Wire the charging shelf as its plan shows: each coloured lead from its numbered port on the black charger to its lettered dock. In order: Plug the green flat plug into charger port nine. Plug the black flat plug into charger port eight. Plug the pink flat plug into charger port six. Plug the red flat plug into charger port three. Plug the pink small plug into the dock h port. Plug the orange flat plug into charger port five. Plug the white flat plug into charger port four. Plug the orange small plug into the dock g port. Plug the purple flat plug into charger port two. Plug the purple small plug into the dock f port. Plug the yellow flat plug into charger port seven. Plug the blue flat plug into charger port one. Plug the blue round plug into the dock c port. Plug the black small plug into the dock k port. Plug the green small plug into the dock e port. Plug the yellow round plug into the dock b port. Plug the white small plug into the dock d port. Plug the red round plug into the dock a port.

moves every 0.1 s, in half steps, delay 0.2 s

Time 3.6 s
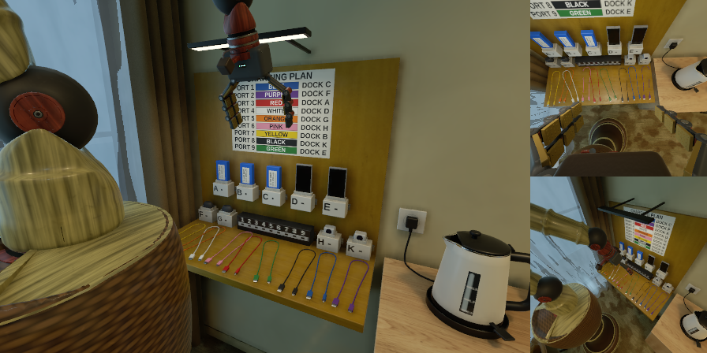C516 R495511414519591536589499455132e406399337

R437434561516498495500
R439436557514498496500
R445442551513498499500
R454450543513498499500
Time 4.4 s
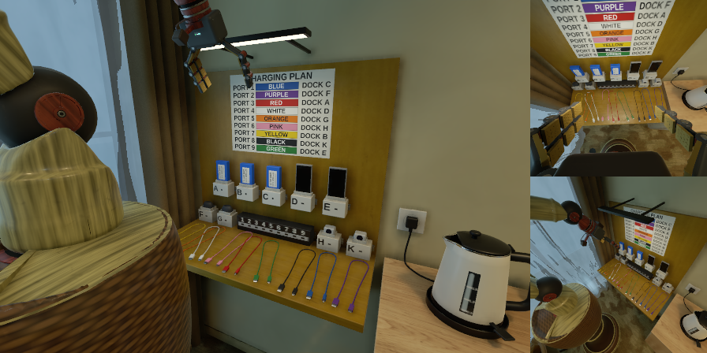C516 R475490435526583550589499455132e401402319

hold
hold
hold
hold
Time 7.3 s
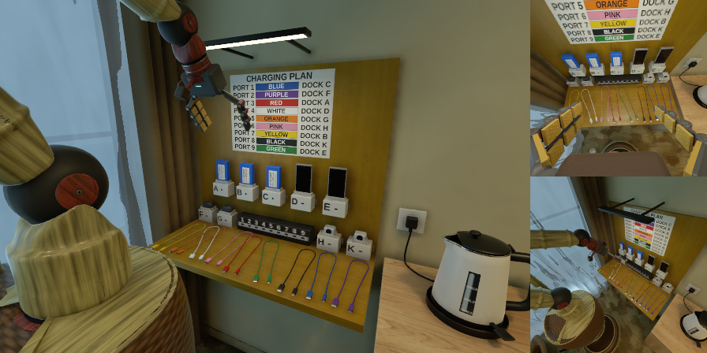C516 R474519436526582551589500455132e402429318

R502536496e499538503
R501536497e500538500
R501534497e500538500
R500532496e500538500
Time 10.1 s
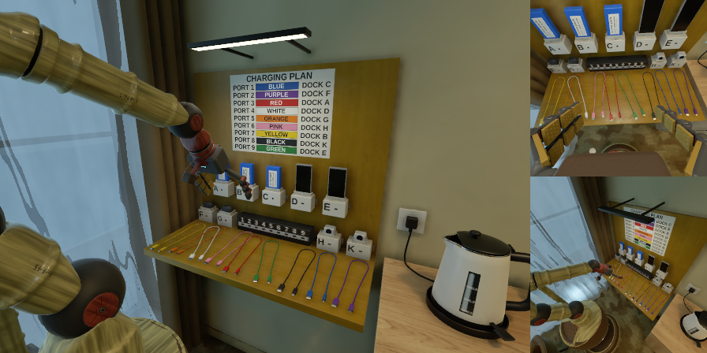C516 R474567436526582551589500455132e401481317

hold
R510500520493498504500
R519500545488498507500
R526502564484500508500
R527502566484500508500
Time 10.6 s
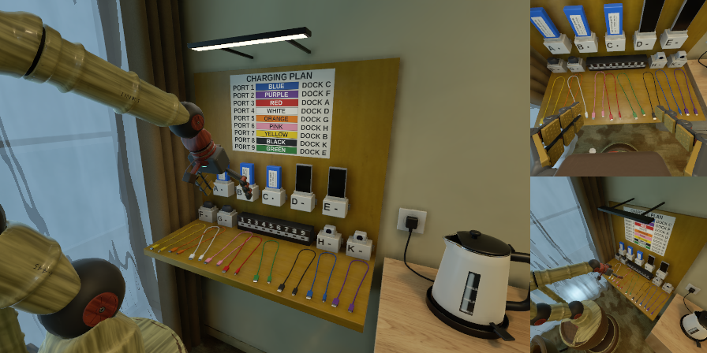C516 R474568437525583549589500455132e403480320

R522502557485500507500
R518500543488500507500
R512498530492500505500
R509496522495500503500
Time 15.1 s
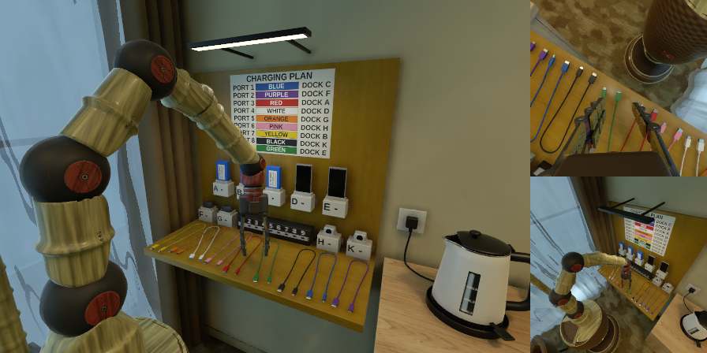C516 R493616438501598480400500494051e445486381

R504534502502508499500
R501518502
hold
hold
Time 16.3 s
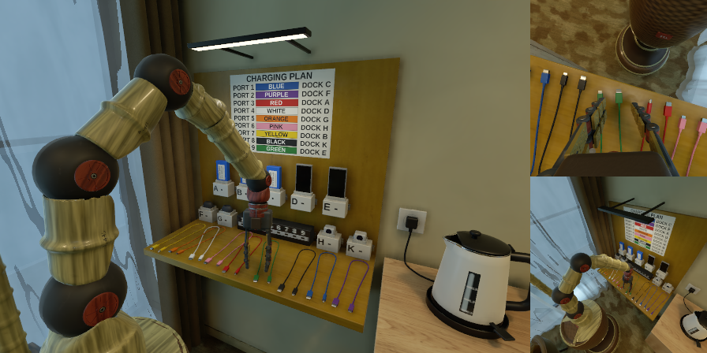C516 R494630438497598482401500514050e450491387

hold
hold
hold
R501500497
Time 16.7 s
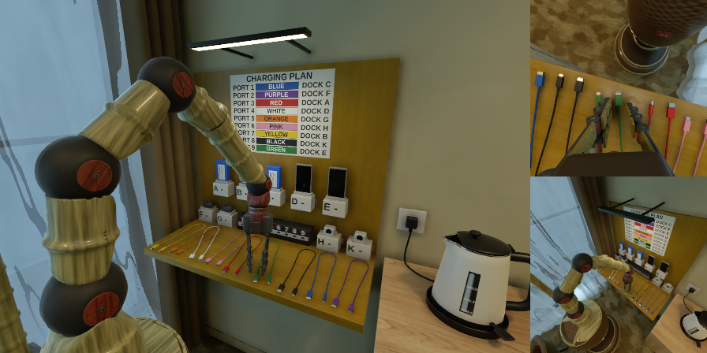C516 R494632437497598482401500515026e451492388

R501508497
R499516498
R499520498
R499516498
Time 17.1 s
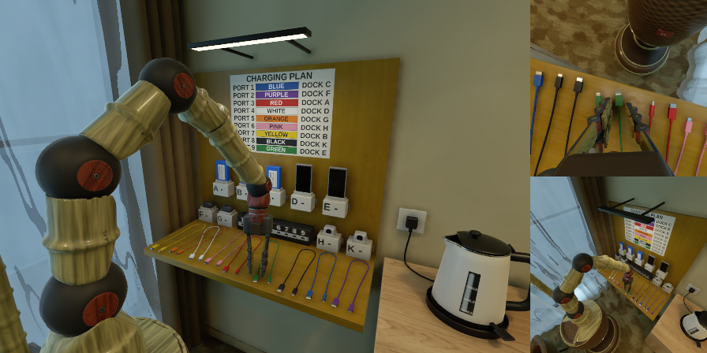C516 R494634437497598482401500515026e452493389

R499510498
R499510498500500500474
hold
hold
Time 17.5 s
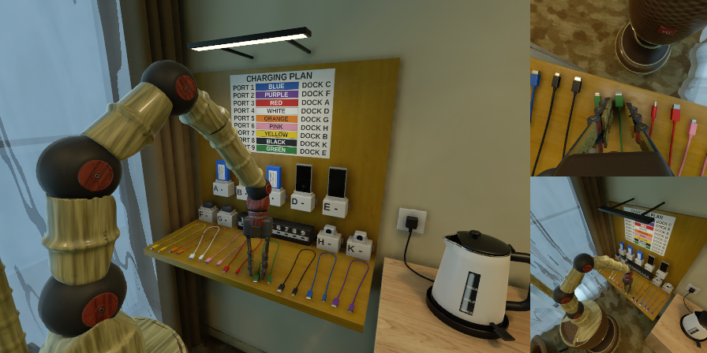C516 R494635437498598482401501515026e452494389

hold
hold
R494508499
hold
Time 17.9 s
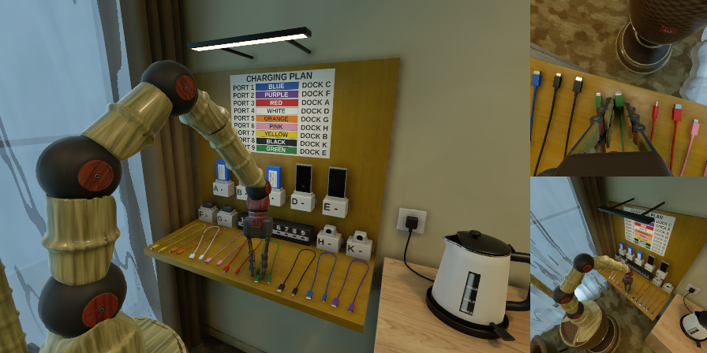C516 R495635437499598482401502516016e452494389

hold
hold
hold
hold
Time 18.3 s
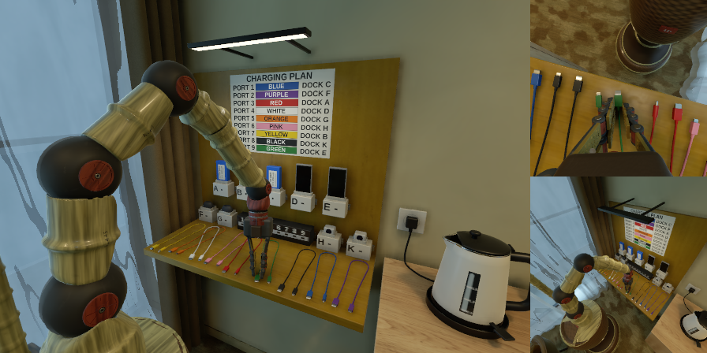C516 R495635437499598482401502515015e452494389

hold
R493478497
R494448499499496503500
R505432504500482500500
R514438508500464500500
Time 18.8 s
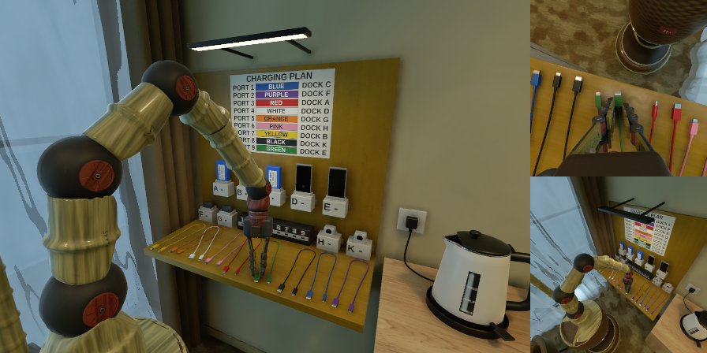C516 R494634437498598482401501515015e452493389

R520464513498450501500
R525486520498442501500
R525498520500438500500
R525498520502436499500
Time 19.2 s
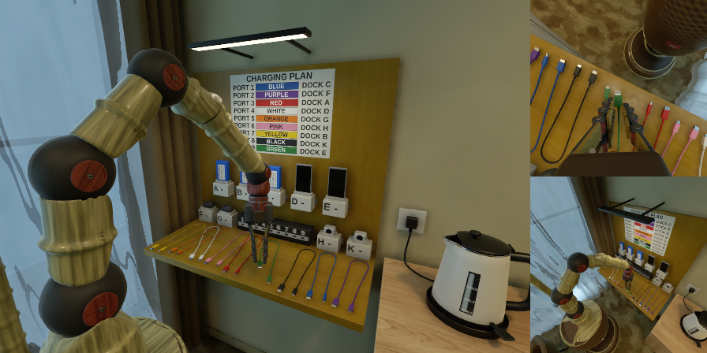C516 R498622440503598482401500485015e449490386

R525496517501436497500
R525496517499436498500
R525496520500438500500
R525496520500438500500
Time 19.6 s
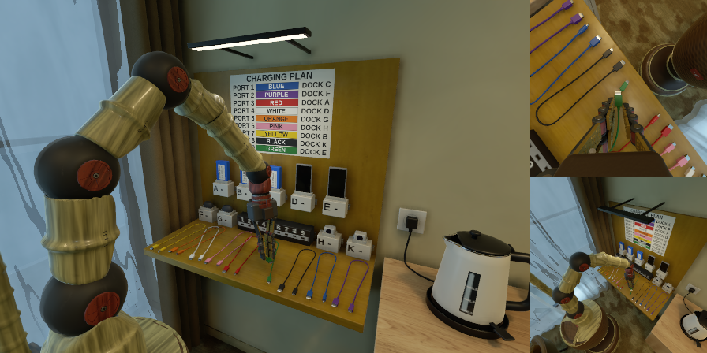C516 R503623444510598484416500446015e449490387

R526496519502436499500
R525496517502436499500
R525496517502438499500
R525496520500438500500
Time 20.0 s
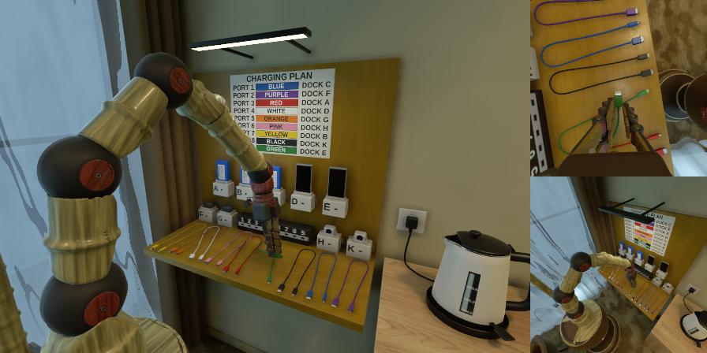C516 R508623449516598490450500414015e450490387

R525496520499438498500
R523496518501436497500
R523496518502436499500
R525496517500438500500
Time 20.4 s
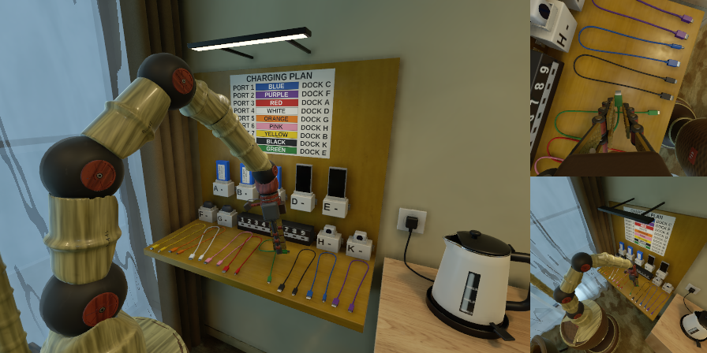C516 R514622454518598500501499400015e452490387

R526496519500438500500
R525496520500436500500
R523496518499436498500
R525496520501436497500
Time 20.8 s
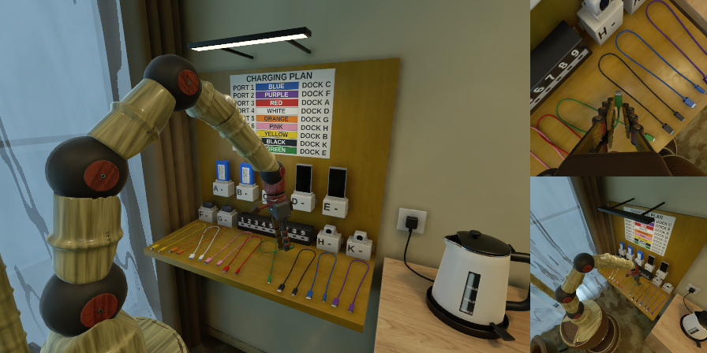C516 R519622458516598507541500409015e455491388

R526500526502438499500
R530506533500442500500
R532516546500458500500
R531524553502476499500
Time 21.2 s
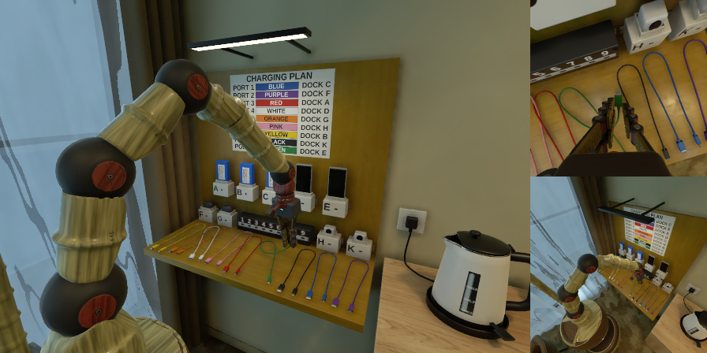C516 R525622463512598514578500438015e460494389

R524522546502490499500
R516514533502496499500
R506504517
hold
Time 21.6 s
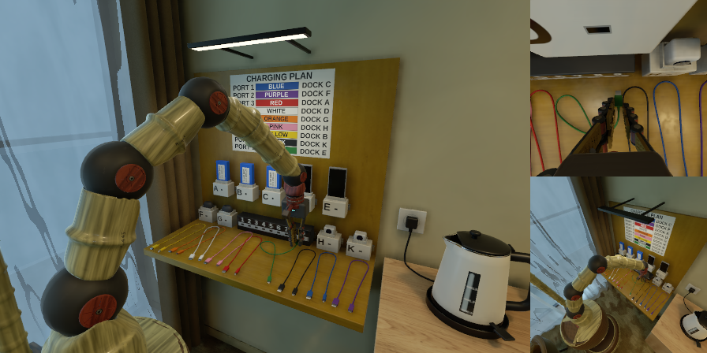C516 R532628474507598516590500456015e468502398

R500496500
hold
hold
hold
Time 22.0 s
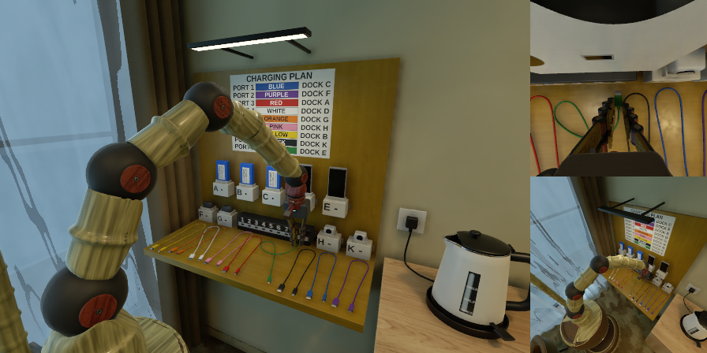C516 R533628476508598517590500456015e468503399

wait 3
R497496499
R494494499
hold
R497496499
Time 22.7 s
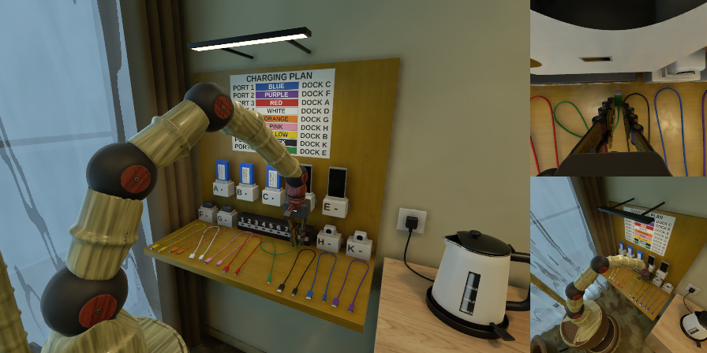C516 R533629476508598516590500456015e468502399

hold
hold
hold
hold
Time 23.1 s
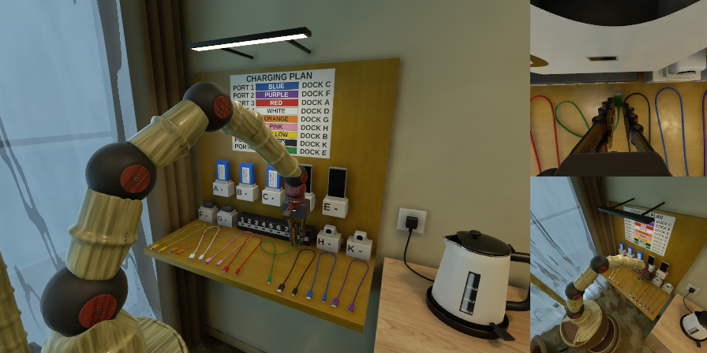C516 R532628476508598516590500456015e468503399

hold
R506496506
R513496513497500499500
R511496514
R504498510
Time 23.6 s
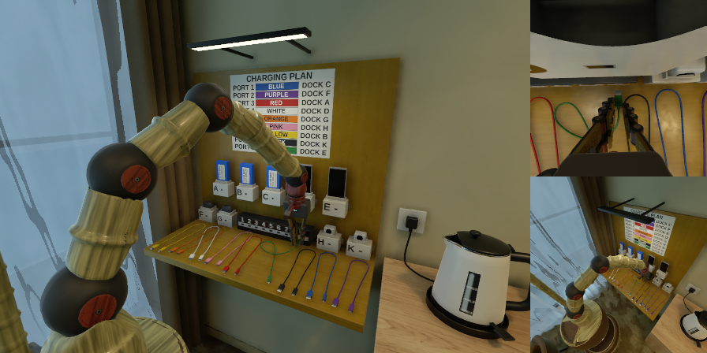C516 R534628477508598516590500456015e469504400

R500496504
R501494502
R503494505500502500500
R503494508
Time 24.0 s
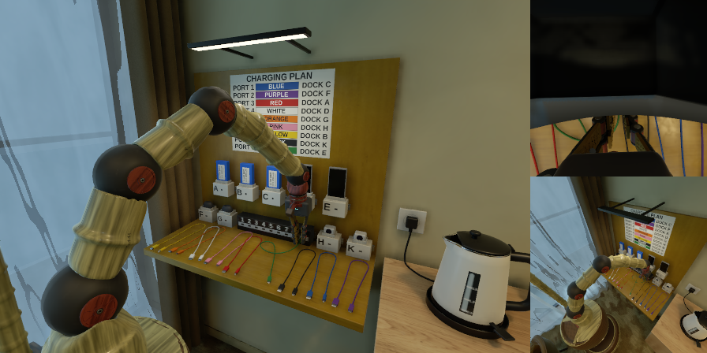C516 R535628479508599515590499456015e470505401

R504494510
R505494511
R507494515
R507492515
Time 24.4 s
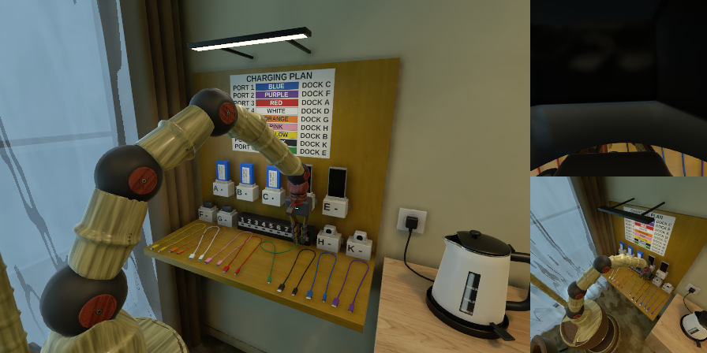C516 R535628480507599514590500456015e471506403

hold
R506492510
hold
R504496507
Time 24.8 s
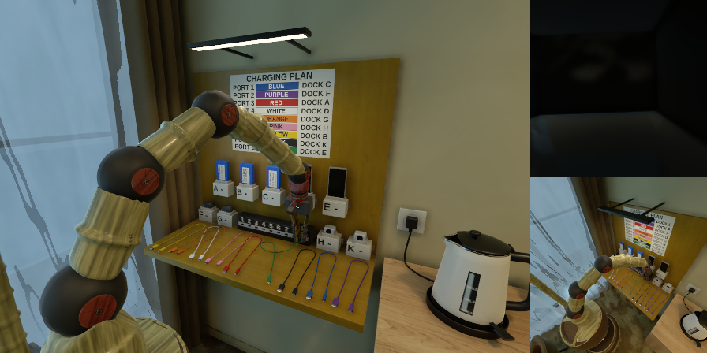C516 R536628481507599513590500456015e471507404

R501496502
R497496495
R497496492
hold
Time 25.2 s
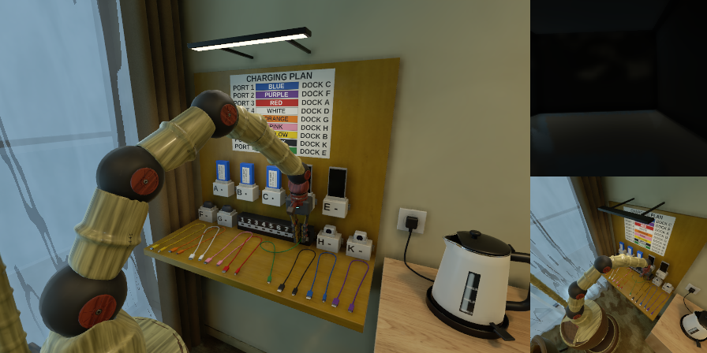C516 R536628481508599515590499456015e471506403

hold
R499496498
R501496502498502501510
R501496502500502500509
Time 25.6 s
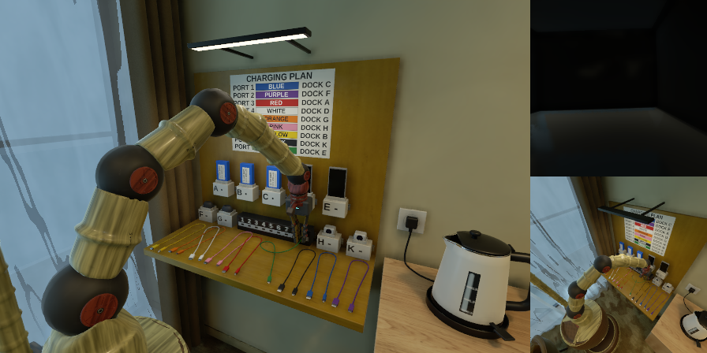C516 R536628481508599515590499456015e470506402

R501496502
hold
R500496500500500500500
hold
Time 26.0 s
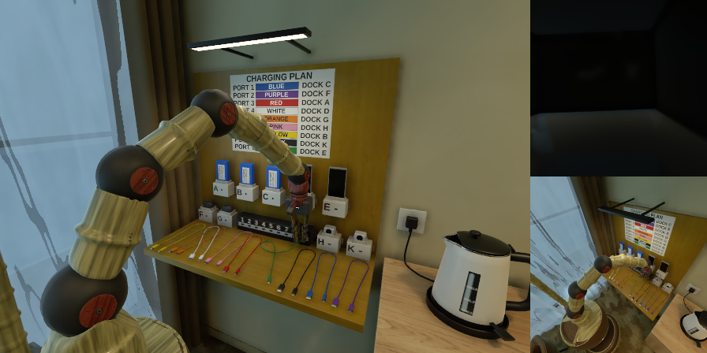C516 R536628481508599515589500455019e471506403

hold
R498496497
R497492495
R495468492
R490440485
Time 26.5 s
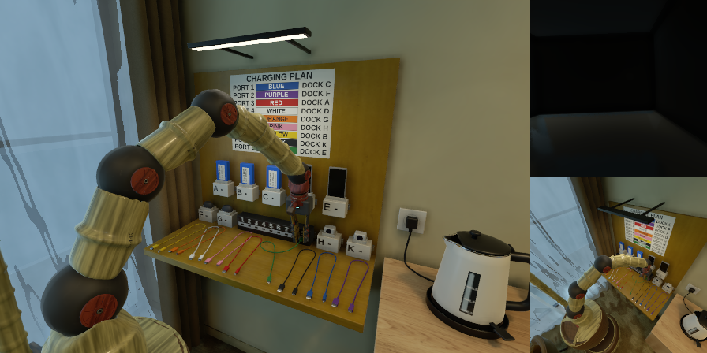C516 R536628481508599515589500455024e471506403

R478432462
R468444438500502500500
R461460420500514500500
R460474419500528500503
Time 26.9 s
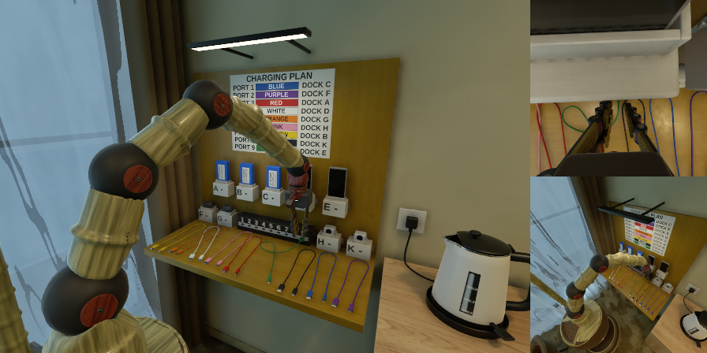C516 R534619477508599515589500455024e467500398

R469490437498544501500
R483498459498556501505
R491504470501562502500
R492504472500562500507
